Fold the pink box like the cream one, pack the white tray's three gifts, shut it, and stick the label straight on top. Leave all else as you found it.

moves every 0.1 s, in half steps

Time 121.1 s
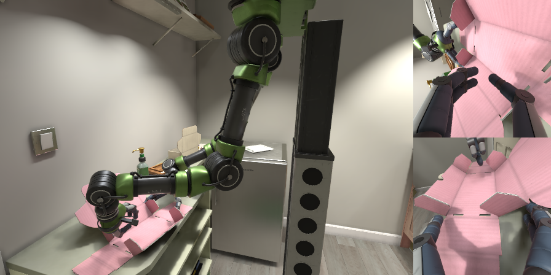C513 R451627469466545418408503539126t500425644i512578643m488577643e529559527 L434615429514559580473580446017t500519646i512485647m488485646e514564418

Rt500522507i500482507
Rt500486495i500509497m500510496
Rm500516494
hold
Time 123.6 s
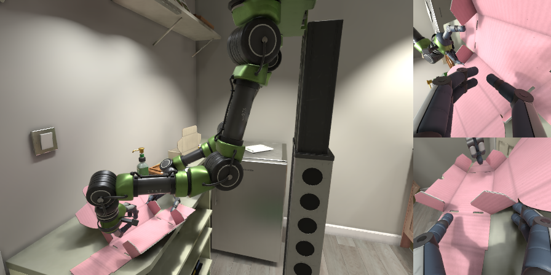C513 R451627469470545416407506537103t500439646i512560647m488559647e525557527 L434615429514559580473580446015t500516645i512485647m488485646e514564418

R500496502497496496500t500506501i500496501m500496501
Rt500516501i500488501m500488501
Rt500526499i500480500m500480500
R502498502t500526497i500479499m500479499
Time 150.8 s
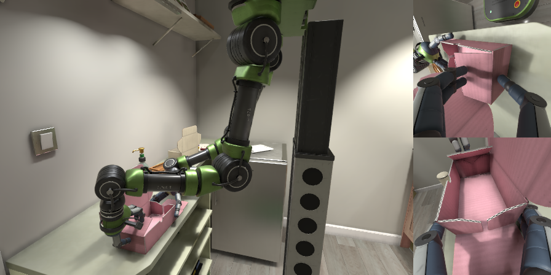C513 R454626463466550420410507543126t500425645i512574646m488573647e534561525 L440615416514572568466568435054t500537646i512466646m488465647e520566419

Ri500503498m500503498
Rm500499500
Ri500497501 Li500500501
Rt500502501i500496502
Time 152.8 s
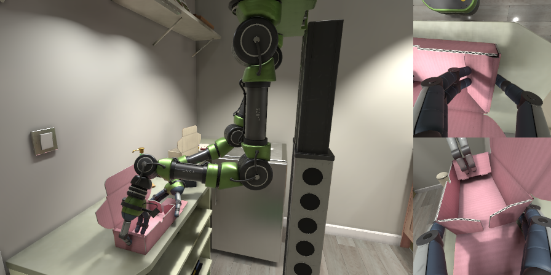C513 R454626463465550421410507544126t500425646i512575646m488574647e534561525 L440623418490599512465507407037t500528645i512473645m488474646e539567424

Rt500504501i500494502m500498501 L501518494490498504500t500494499i500505500m500504499
Rt500510503i500492503m500492503 L501512494492498503500t500493499i500505500m500505499
Rt500516505i500488504m500487504 L501508494492498503500t500493498i500506499m500505499
Rt500515504i500485504m500487503 L501506496492500503500t500493498i500507499m500505499
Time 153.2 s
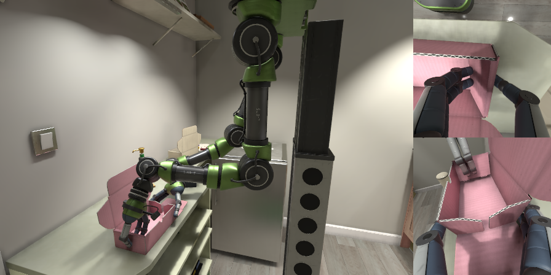C513 R454626463465550421410507544125t500430647i512573647m488572648e534561525 L440625417487599506465502406028t500522644i512477646m488479645e539567424

Rt500512503i500486504 L499506496492500501500t500493498i500508498m500505499
Rt500509502i500490503m500487503 L499506496492500501500t500493499i500508498m500505499
Rt500507502i500492502m500488503 L499504496494498503500t500492499i500508498m500506499
Rt500505502i500494502m500492503 Lt500492498i500508498m500506499
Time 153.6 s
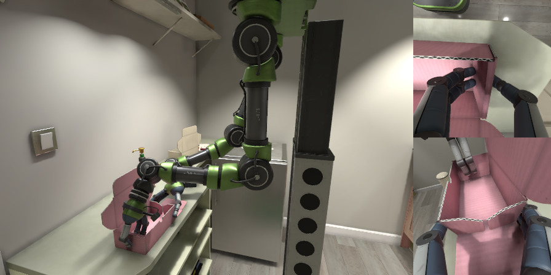C513 R454626463465550421410507544121t500432648i512570648m488571648e534561525 L440626416486599502466497406019t500518643i512482645m488483644e539567424

Rt500503501i500496502m500494502 Lt500492498i500508498m500506499
Rt500503501i500497501 L502500502500500500500t500491497i500508498m500507498
Rt500503501m500492502 Lt500490497i500508498m500507498
Lt500489497i500508498m500507498
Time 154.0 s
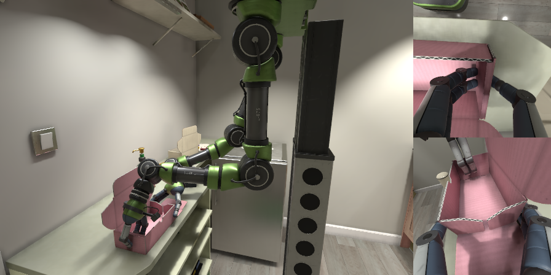C513 R454626463465550421410507544123t500431647i512570648m488571648e534561525 L439626416485599501466496406012t500515643i512486644m488487644e540567424

L502500500506502497500t500489497i500508498m500507498
L502498498515502495500t500488496i500508498m500508498
Rt500503501i500497501m500493502 L502498498525504492500t500487495i500509497m500508497
Rt500502501i500498501 L499498496529504491500t500487495i500508497m500508497
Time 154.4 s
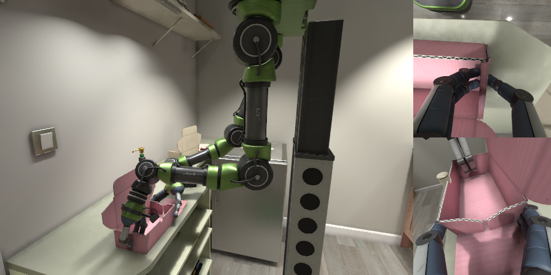C513 R454626463465550421410507543123t500430647i512570647m488571647e534561525 L439626415487599506465501406005t500512643i512490644m488491644e539567424

Rm500494502 L499498496530504489500t500486495i500509497m500509497
L499498496530504489500t500486494i500510496m500510496
L499498496530506489500t500486494i500512495m500512495
Rt500505502i500496502 L499500496530506489500t500485494i500513495m500514494
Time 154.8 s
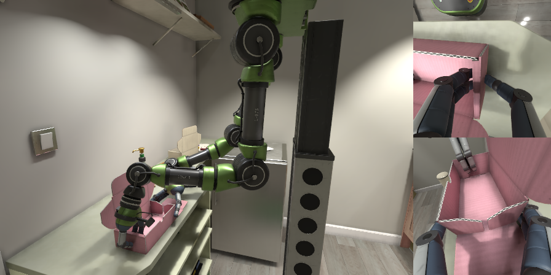C513 R454626463465550421410507543125t500429647i512571647m488571647e534561525 L439626415495597525464522409004t500511642i512489645m488490644e535567424

Rt500506502i500495502m500493503 L499498496527504491500t500485493i500514494m500514493
Rt500507502i500494502m500492503 Lt500484493i500515493m500515492
Rt500507502i500493502m500490503 Li500516492m500517492
Rt500508502i500492502m500489503 L502498502
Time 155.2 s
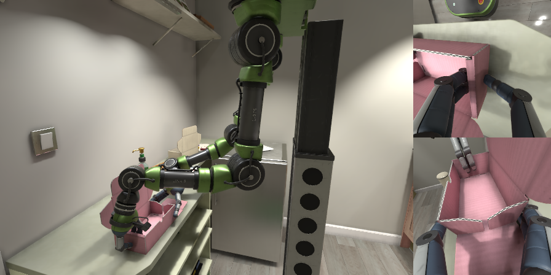C513 R454626463465550421410507543123t500430647i512571647m488571648e534561525 L439626414499593536463533413004t500510642i512489645m488490645e531567424

Rt500507502 Lt500483493i500518492m500518491
Rt500506502i500494502m500490503
Rt500505501i500496501m500491502
R505496507498498500500t500502501i500498501m500496501 L503500504496500501500
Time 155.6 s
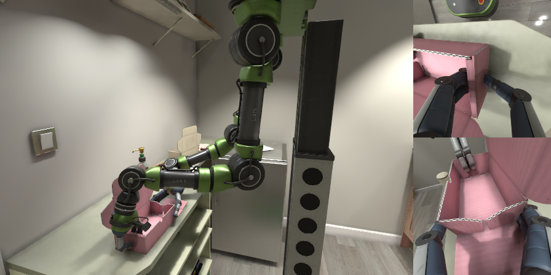C513 R454626463465550421410507544122t500431647i512570648m488571648e534561525 L439626414499593536463533413004t500510642i512489646m488490645e531567424

R513490526496498501500t500501500i500499500m500499500 L503500504487498504500
R520484545494498501500t500499500i500501500m500500501 L503500506479498508500i500518491m500519490
R527480560492496501500 L503500506473496511500
R529470562t500506502i500493502m500495502 L503500506475496510500
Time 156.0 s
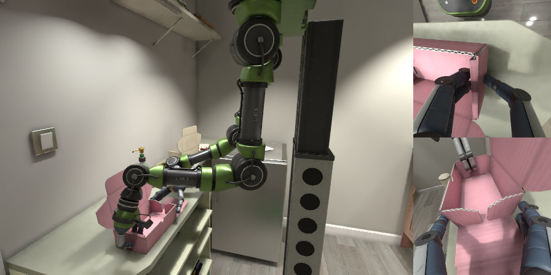C513 R456624467466548419410507543124t500430647i512571647m488571648e538562527 L439626414496596528463525411003t500509643i512489646m488489645e534567424

R536460557494498501500t500520504i500484504m500484503 L503502504483498507500
R536442542t500531504i500476505m500476504
R532428519t500496497i500501498m500502497 L502502500
R522428500t500494495i500501496m500502496
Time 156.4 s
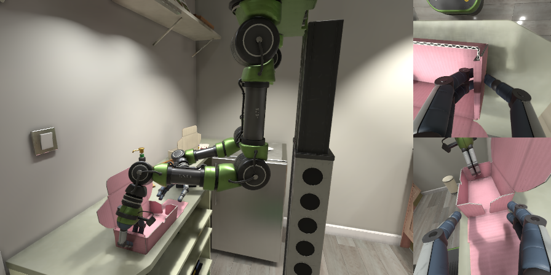C513 R462615477466545418409508541086t500451651i512554651m488554651e547565530 L439626415492598519464515408003t500510643i512489645m488490645e536567424

R513452494t500493495i500503496m500503496
Rt500504498i500496498m500495498
Rt500504500i500498500m500498500
R500498500t500517500i500487500m500487500
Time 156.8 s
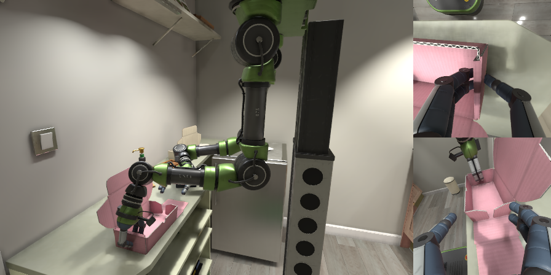C513 R464609476467545417409508541093t500445646i512556647m488556647e550565529 L439626415492598519463515408003t500510643i512489645m488490645e536567424

Rt500499499i500501499m500501499
Rt500509500i500492500m500492500
Rt500493499i500503499m500503499
hold
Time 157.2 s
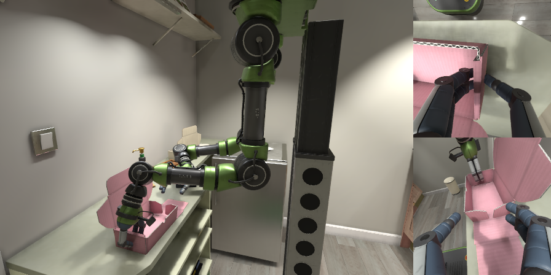C513 R463609476467545417409508541080t500452646i512549647m488550647e550565529 L439626415492598519463515408003t500510643i512489645m488490645e536567424

R500500498 Lt500484493i500518491m500519490
hold
hold
hold
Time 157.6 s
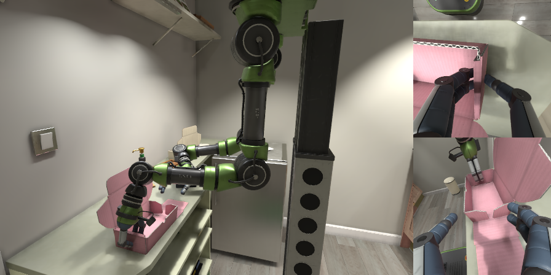C513 R463609476467545417409508541089t500446645i512553646m488553646e550565529 L439626415492598519463515408003t500510643i512490645m488490645e536567424

R517482491508498513500t500504500i500496500m500496500
R529464483515498528500t500512500i500488500m500488500
R543452476516496544500t500512500i500488500m500487500
R542448472512496557500t500512500i500488500m500488500
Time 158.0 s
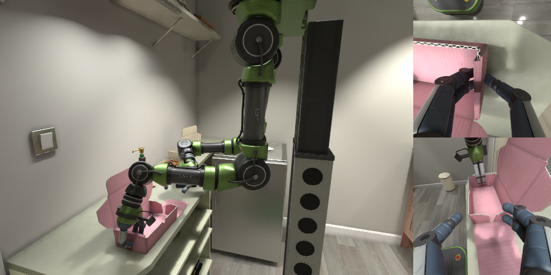C513 R468604473460545420409490540068t500457645i512542646m488542646e557566529 L439626415492598519463515408003t500510643i512490645m488490645e536567424

R531452466509494563500t500512500i500488500m500488500
R511456457509492563500t500512500i500488500m500488500
R486464446513490561500t500512500i500488500m500488500
R465472437518492558500t500512500i500488500m500488500 Lm500520489
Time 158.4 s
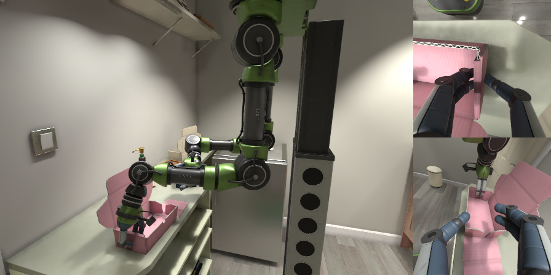C513 R468597465449534421417455534040t500471646i512528647m488528647e567567530 L439626415492598519463515408003t500510643i512490645m488490645e536567424

R447482430521490551500t500512500i500488500m500488500
R439492428524490545500t500511500i500488500m500488500
R432498425527488540500t500507498i500495499m500495499
R432502425529486538500t500503500i500497500m500498500
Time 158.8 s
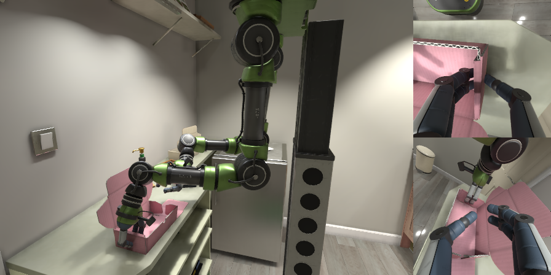C513 R457595453446531422431430520017t500483645i512517646m488517646e559566527 L439626415492598519463515408003t500510643i512490645m488490644e536567424

R432504425531482537500t500505498i500496499m500496499
R434508424533480535500t500513495i500489497m500489497
R436512424535476535500t500502500i500498500m500499500
R438514424535474535500t500506498i500495498m500495498
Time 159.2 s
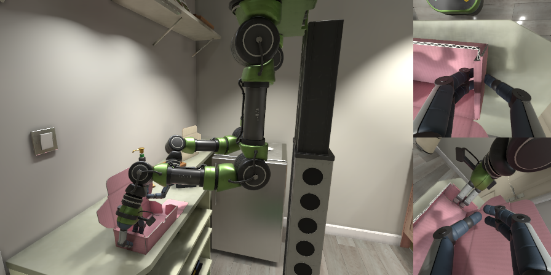C513 R445597440449535422446416498004t500490643i512511645m488512645e545564520 L439626415492598519463515408003t500510643i512490645m488490644e536567424

R440514425535472537500t500493503i500504502m500504502
R444516427535468537500
R453518429535466537500
R460520434533464537500
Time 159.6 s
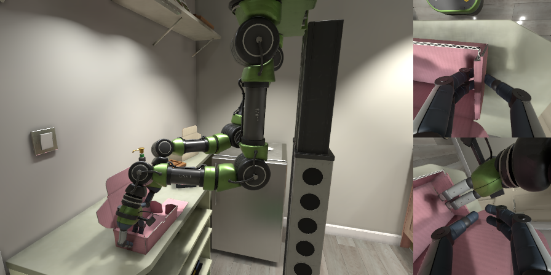C513 R436601427456541420469409471012t500485645i512514647m488515647e532558510 L439626415492598519463515408003t500510643i512490645m488490644e536567424

R468522443530466533500 Lt500485493
R475522452526470530500
R481524463520474523500
R489528471516480520500
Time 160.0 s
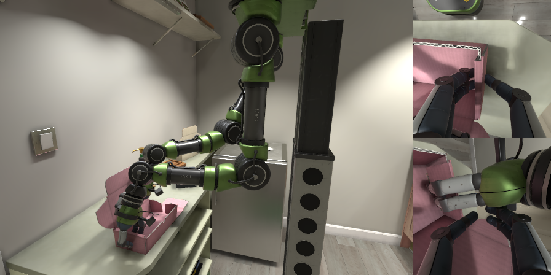C513 R431605419463545419491411455013t500484645i512514647m488515647e523552502 L439626415492598519463515408003t500510643i512490645m488490644e536567424

R493534483510486512500
R499540492
R502540500 L502504500
R503538504 L502506500
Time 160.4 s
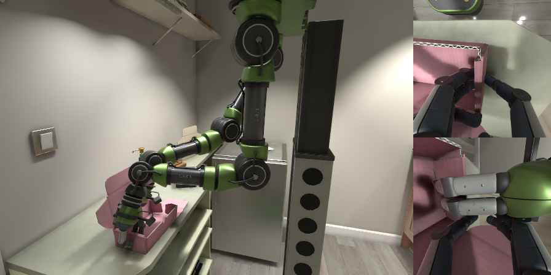C513 R430611417465547419497413452012t500485645i512514647m488515647e520549499 L439626415492598519463515408003t500510643i512490645m488490644e536567424

R503534506 L502508500
R505538507
R505540507t500492503 L502510500
R507542505t500487505 L502512500
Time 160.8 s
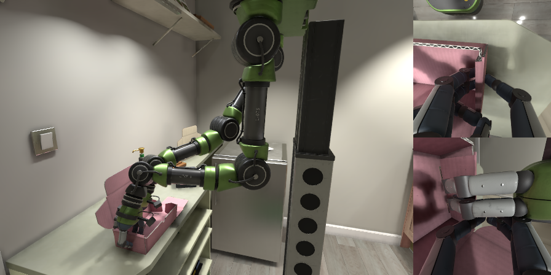C513 R430615418464546418497412452000t500499639i512515647m488515647e519547499 L439626415492598519463515408003t500510643i512490645m488491644e536567424

R507538505t500481508
Rt500475510
Rt500469511
R509526503t500464512
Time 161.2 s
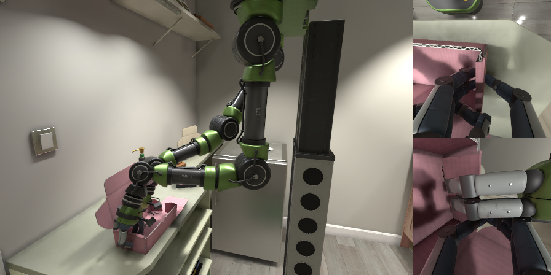C513 R430616418464545418498412452000t500502637i512515647m488515647e518547499 L439626415492598519463515408003t500511643i512490645m488491644e536567424

Rt500460512 Lt500485494m500520488
Rt500456512
R509532505t500453512
R509540506t500451511
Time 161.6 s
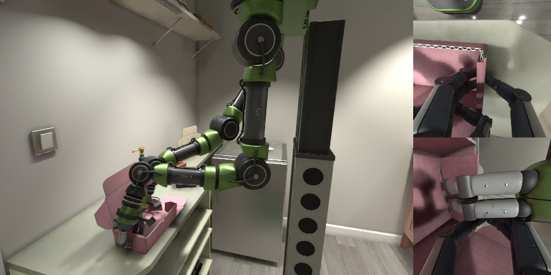C513 R430615418464545418498412453000t500500639i512515647m488515647e518547498 L439626415491598519463515408003t500511643i512490645m488491644e536567424

R509544506
hold
hold
R510544508
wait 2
R510546508
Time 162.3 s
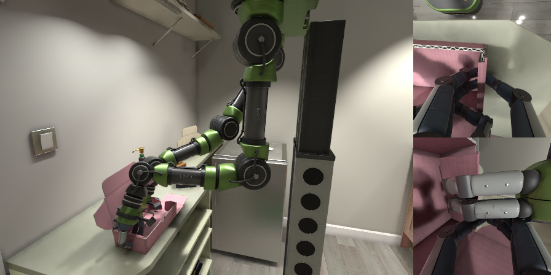C513 R430616418464544418498412453000t500500639i512515647m488515647e518546498 L439626415491598519463514408003t500511644i512490645m488491643e536567424

R510550508
hold
hold
Rt500450511
hold
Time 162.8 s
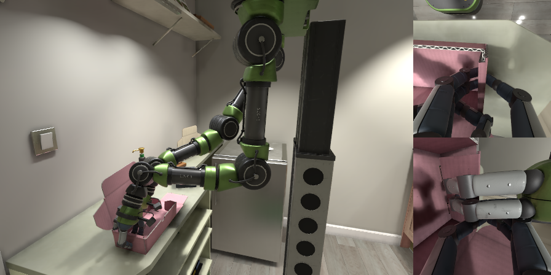C513 R430616417464544418498412453000t500501638i512515647m488515647e517546498 L439626415491598519463514408004t500511644i512491645m488491643e536567424

hold
R510550510
R510552510
hold
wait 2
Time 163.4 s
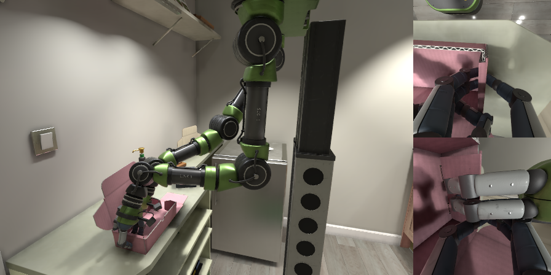C513 R430616418464544418499412453000t500503638i512515647m488515647e517546498 L439626415491598519463514408004t500512644i512491645m488492643e536567424

R510518508 L502506502
R509486506 L502502502
R508458501
R504444499
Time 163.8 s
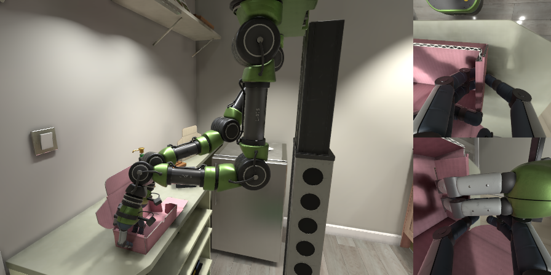C513 R431611417465546419497412452016t500481647i512515647m488515647e520549499 L439626415492598519463515408004t500511643i512490645m488491644e536567424

R502458500
Rt500477501
Rt500488500
R505502505t500496500
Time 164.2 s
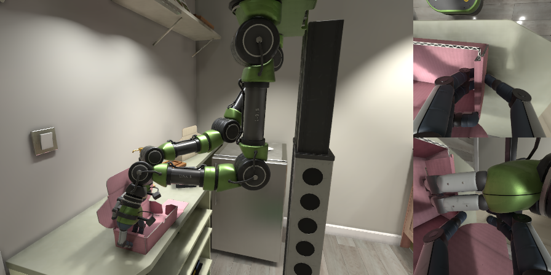C513 R430606417465546419497413452035t500463649i512515647m488515647e521549500 L439626415492598519463515408004t500511643i512490645m488490644e536567424

Rt500501500
Rt500505499
Rt500508499
Rt500512498
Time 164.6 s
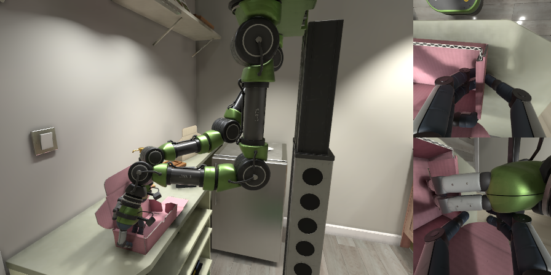C513 R431607417465547419496413451028t500469649i512515647m488515647e521550500 L439626415492598519463515408004t500511644i512490645m488491644e536567424

R502486502t500515497
R503472504500502500500t500512497
R516466520500512490500t500508498
R532472545500526476500
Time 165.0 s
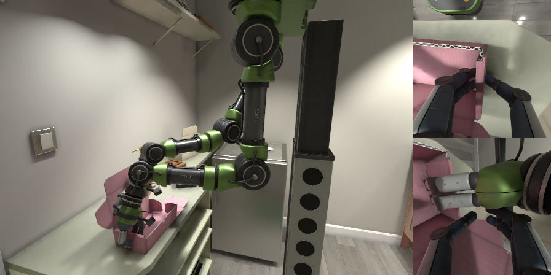C513 R432603419463548420492413451015t500483646i512515647m488515647e522550501 L439626415492598519463515408004t500511644i512490645m488491644e536567424

R559484579495542458500
R580490610488556443500t500498500i500503500m500503500
R597496627478560433500t500489500i500512500m500511500
R607498635469558426500t500488500i500513500m500513500
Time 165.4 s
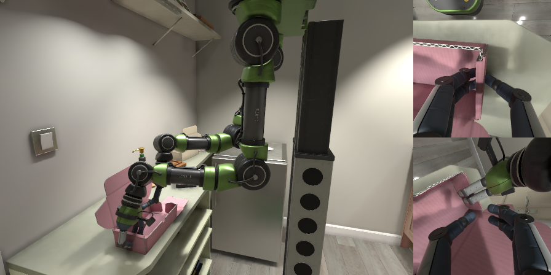C513 R442601434457555428456418464021t500480646i512518647m488518647e534559511 L439626415492598519463515408004t500511644i512490645m488491644e536567424

R609502635458550422500m500510500
R609504633448544422500
R598514629439536419500
R583526624435530418500
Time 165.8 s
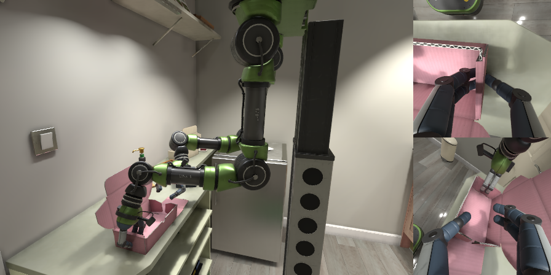C513 R462603459463552423415447505039t500471645i512528647m488528647e550565524 L439626415492598519463515408004t500511644i512490645m488491644e536567424

R547550616438532415500
R509574606446538414500
R475584576461538426500
R457582544478534443500
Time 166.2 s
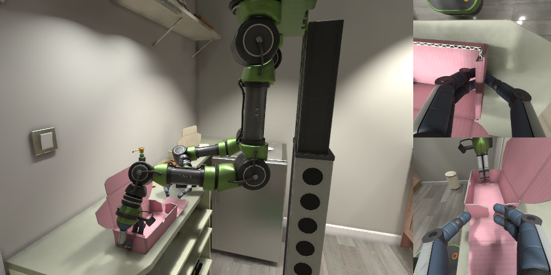C513 R464614475468543416406497534039t500471645i512528647m488528647e549565529 L439626415492598519463515408004t500511644i512490645m488491644e536567424

R462558517490524465500
R480532503
hold
hold
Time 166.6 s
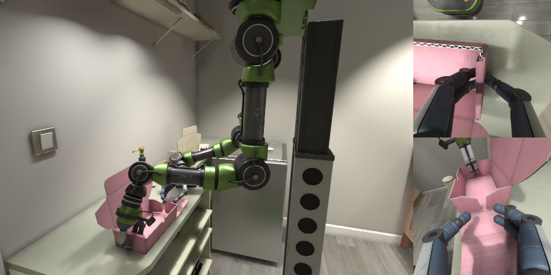C513 R460620476467545417409508541039t500471645i512528647m488528647e542564530 L439626415492598519463515408004t500511644i512490645m488491644e536567424

R502500500502500500500
hold
hold
Rt500498500i500502500m500502500
